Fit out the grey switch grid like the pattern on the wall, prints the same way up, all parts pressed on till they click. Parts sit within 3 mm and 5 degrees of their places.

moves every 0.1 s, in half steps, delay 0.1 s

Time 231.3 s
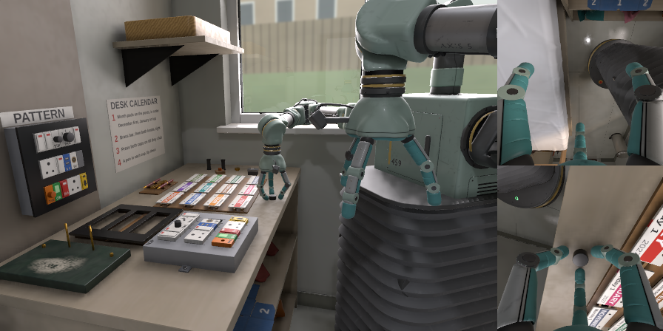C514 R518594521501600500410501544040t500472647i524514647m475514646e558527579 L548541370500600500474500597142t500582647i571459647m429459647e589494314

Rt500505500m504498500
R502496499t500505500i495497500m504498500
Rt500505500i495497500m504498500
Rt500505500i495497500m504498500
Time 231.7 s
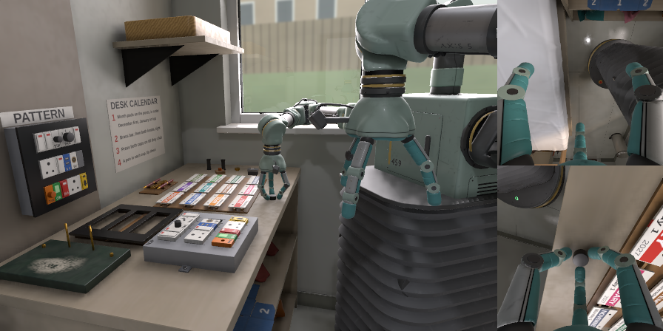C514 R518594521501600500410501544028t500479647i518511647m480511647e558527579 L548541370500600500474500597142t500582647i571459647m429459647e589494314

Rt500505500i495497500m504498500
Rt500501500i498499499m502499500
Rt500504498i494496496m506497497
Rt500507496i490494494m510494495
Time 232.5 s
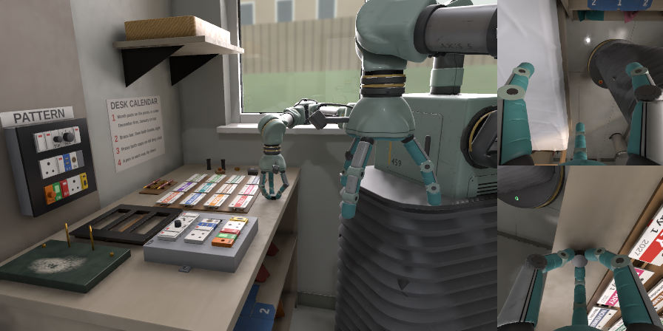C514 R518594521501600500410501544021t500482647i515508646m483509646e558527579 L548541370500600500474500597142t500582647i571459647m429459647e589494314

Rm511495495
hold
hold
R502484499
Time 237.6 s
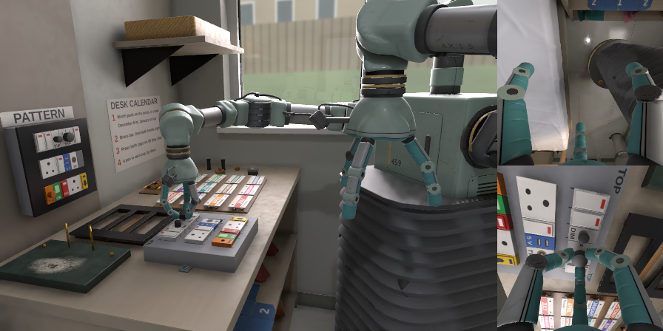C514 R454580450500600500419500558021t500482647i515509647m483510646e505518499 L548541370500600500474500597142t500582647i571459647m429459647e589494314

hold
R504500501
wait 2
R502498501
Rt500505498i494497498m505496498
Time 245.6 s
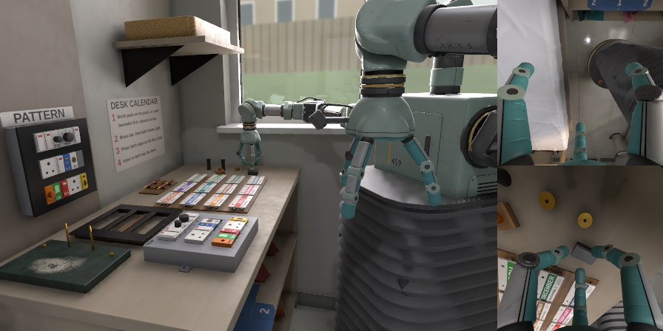C514 R499584604500600500594500467040t500472647i524514646m476514646e566527583 L548541370500600500474500597142t500582647i571459647m429459647e589494314

hold
hold
R503496495
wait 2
R501496498
R501496498
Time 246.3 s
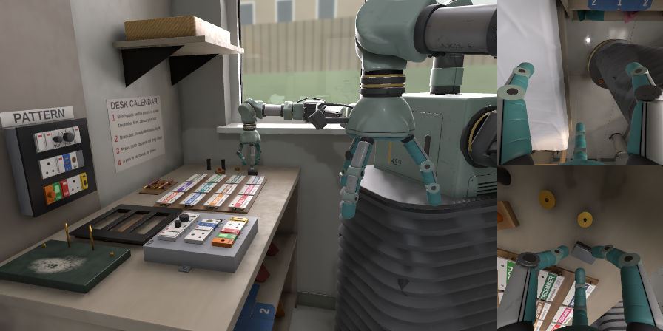C514 R499584603500600500594500467040t500472647i524514646m476514646e566527583 L548541370500600500474500597142t500582647i571459647m429459647e589494314

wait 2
R501502496
R500510494
R500522494502500501500
R501528496
R501526498
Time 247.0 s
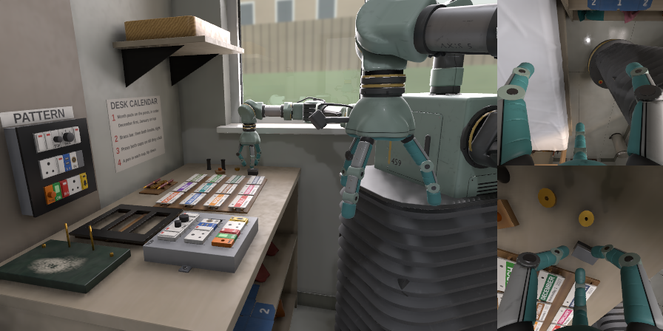C514 R499586603500600500594500467040t500472647i524514646m476514646e566527583 L548541370500600500474500597142t500582647i571459647m429459647e589494314

R502518499
hold
R502502499500500500500
hold
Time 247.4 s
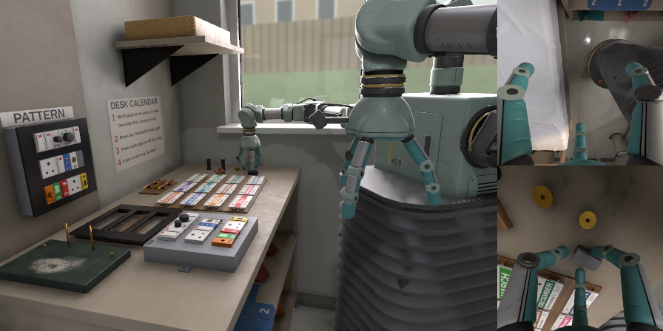C514 R498590603500600501594500467040t500472647i524514646m476514646e566527583 L548541370500600500474500597142t500582647i571459647m429459647e589494314

Rt500505500i497498500m503498500
Ri496497500m504498500
Rt500505500m504498500
Rt500505500i496498500m504497500
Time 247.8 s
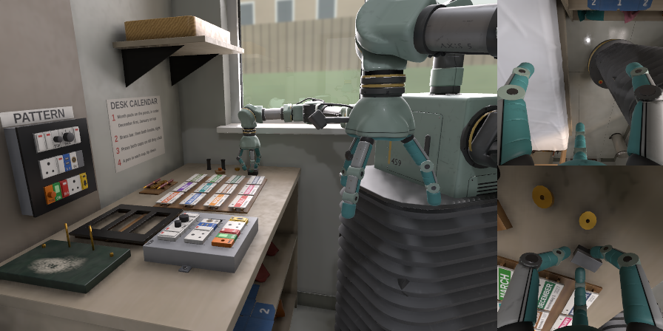C514 R498590603500600500594500467033t500476647i521512646m479512647e566528583 L548541370500600500474500597142t500582647i571459647m429459647e589494314

Rt500505500i496498500m504497500
Rt500505500i496498500m504497500
Rt500505500i501500500m501500500
Rt500503498i496498498m504498498
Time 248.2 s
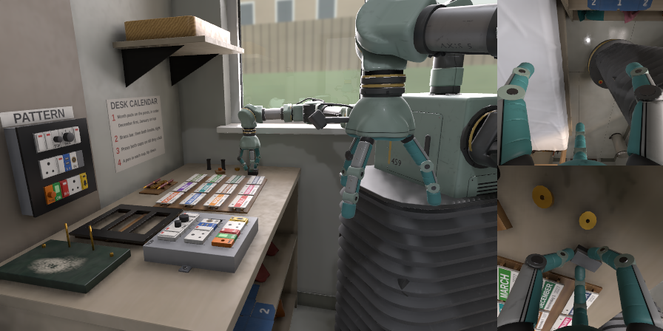C514 R498590603500600500594500467025t500481647i519511647m482510647e566527583 L548541370500600500474500597142t500582647i571459647m429459647e589494314

Rt500505497i492495496m508496496
Rt500507496i487493494m512493494
hold
Rm511495495
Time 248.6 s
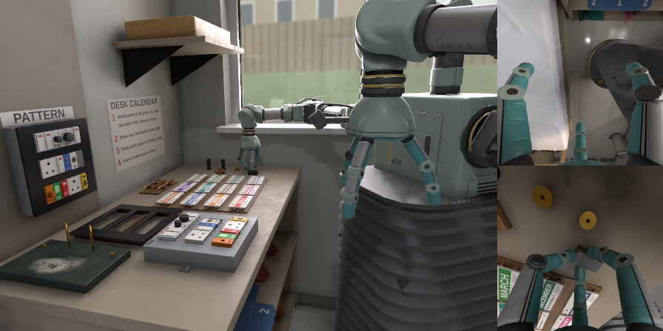C514 R498590603500600500594500467022t500483646i518510646m483509646e566528583 L548541370500600500474500597142t500582647i571459647m429459647e589494314

Ri489495495
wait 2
R503482497
R502466493
R497446476
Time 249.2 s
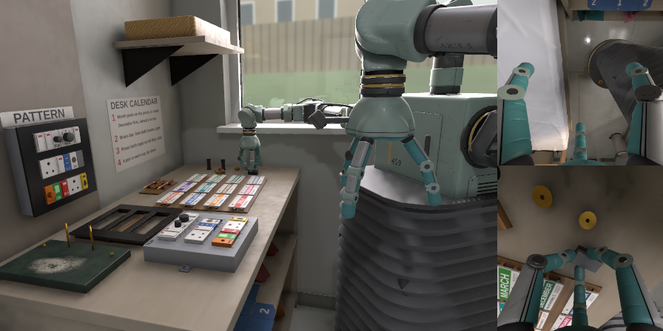C514 R498588603500600500594500467021t500483646i518510646m483509646e566527583 L548541370500600500474500597142t500582647i571459647m429459647e589494314

R493436454
R485446415
R479462379i488496495m512496495
R474480347500498500500
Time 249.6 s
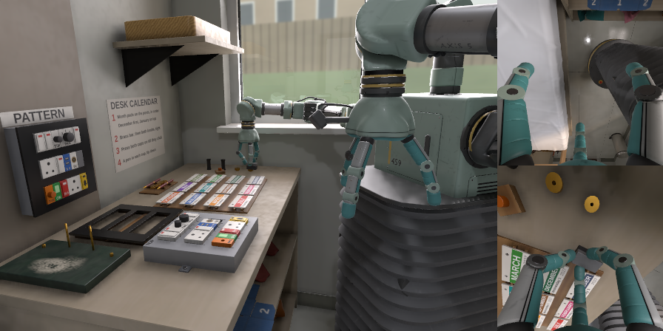C514 R496580593500600501594500467021t500483646i518510646m483509646e566527583 L548541370500600500474500597142t500582647i571459647m429459647e589494314

R471486329
R470490319
R469490315498498501500e433494472
R468490313e422492462 Le496496501
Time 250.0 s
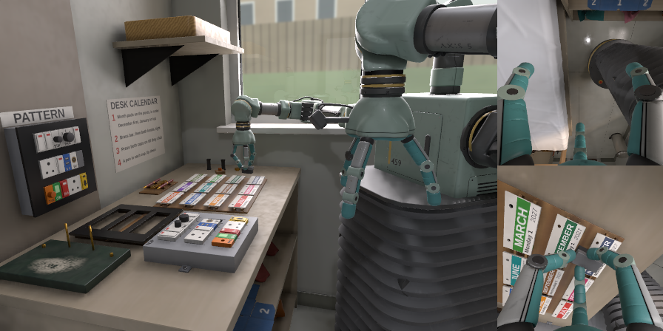C514 R491579566500600501595501468021t500484646i517510646m483509646e560526580 L548541370500600500474500597142t500582647i571459647m429459647e589494314

R468490313498498501500e413490452
R468490313
R469490315499498498500t500505498m512497495
R469490315
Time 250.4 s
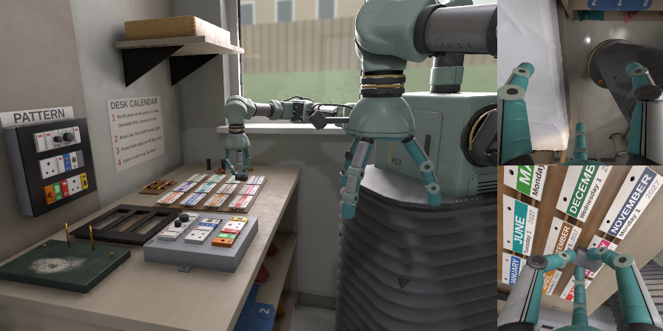C514 R486578538500600501595500469021t500484646i517510646m483509646e546525573 L548541370500600500474500597142t500582647i571459647m429459647e589493314

R469490315500498500500
R469490315498498501500
R469490315498498501500
R469490315498498501500
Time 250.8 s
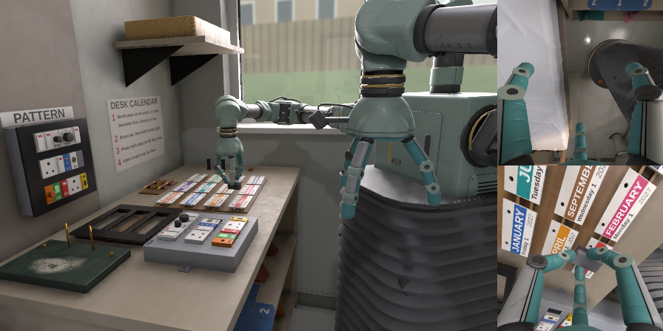C514 R480577509500600501595500470021t500484646i518510646m483509646e530525559 L548541370500600500474500597142t500582647i571459647m429459647e589493314

R468490313
R468490313498498501500
R469490315500498500500
R472492325500496500500
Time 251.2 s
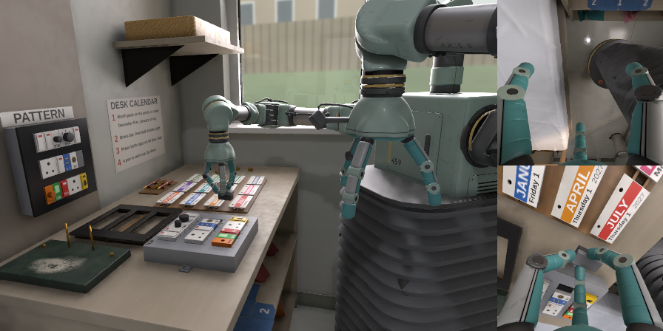C514 R475576481501600500596500471021t500484646i518510646m483509646e515525538 L548541370500600500474500597142t500582647i571459647m429459647e589493314

R474492339
R479492373
R486494408
R493498448m513497494
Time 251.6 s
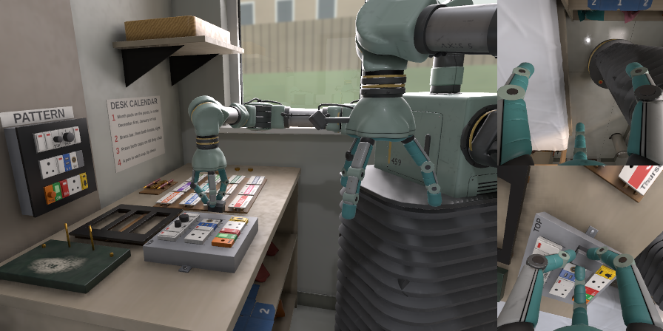C514 R471575459501600501596499472021t500484646i518510646m483509646e508524518 L548541370500600500474500597142t500582647i571459647m429459647e589493314

R497504474
hold
hold
hold
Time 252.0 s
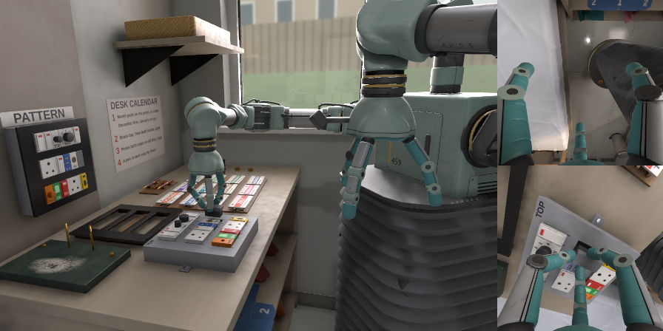C514 R470576455500600500596500472021t500484646i518510646m483510646e507524515 L548541370500600500474500597142t500582647i571459647m429459647e589493314

R502498501
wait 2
Rt500504498i487497494m512497495
hold
R501498504
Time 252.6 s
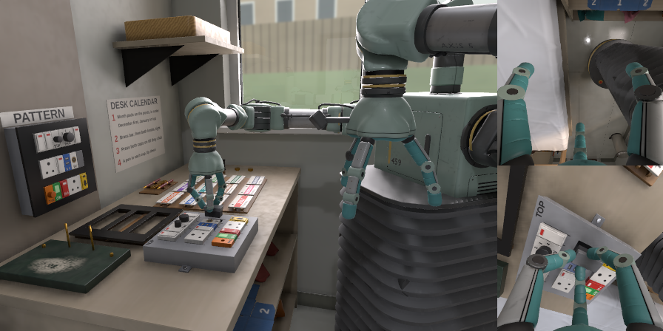C514 R470576455500600500596500472021t500484646i518510646m483510646e507524515 L548541370500600500474500597142t500582647i571459647m429459647e589493314

hold
hold
R503498503
hold
hold
